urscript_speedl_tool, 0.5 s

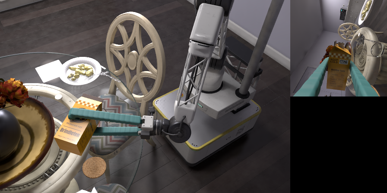R -264 924 705, -100 2 8, 3 100 8, 96. Camera 1853, 1 74 68, 100 -1 0

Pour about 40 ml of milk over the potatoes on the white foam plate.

speedl(in_tool([-0.025, 0.058, -0.005, 0.01, -0.01, 0.06]), a=5)
rq_move(148)
